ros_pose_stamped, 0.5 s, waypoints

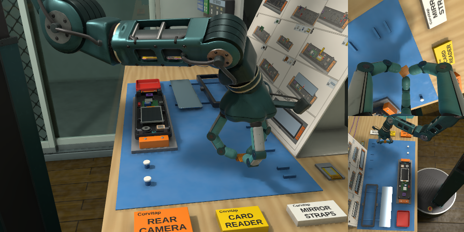R 511 83 49, 2 -5 -100, -44 -90 3, 22, tips 0 -21 137, 14 8 133, -18 10 135. Base. Camera 594 -423 370, -37 83 -41, 92 40 -2
pose: {position: {x: 0.5115, y: 0.0832, z: 0.0490}, orientation: {x: 0.974, y: -0.225, z: 0.017, w: 0.022}}
gripper: {position: 0.0217}
thumb: {thumb_x: 0.0000, thumb_y: -0.0210, thumb_z: 0.1365}
index: {index_x: 0.0136, index_y: 0.0079, index_z: 0.1334}
middle: {middle_x: -0.0180, middle_y: 0.0104, middle_z: 0.1355}
base: {forward: 0.0000, left: 0.0000, turn_left: 0.000}

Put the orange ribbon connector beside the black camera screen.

pose: {position: {x: 0.4809, y: 0.1043, z: 0.0550}, orientation: {x: 0.995, y: 0.082, z: 0.049, w: 0.019}}
gripper: {position: 0.0069}
thumb: {thumb_x: 0.0000, thumb_y: -0.0176, thumb_z: 0.1347}
index: {index_x: 0.0135, index_y: 0.0075, index_z: 0.1332}
middle: {middle_x: -0.0136, middle_y: 0.0077, middle_z: 0.1330}
base: {forward: -0.0001, left: 0.0000, turn_left: 0.000}
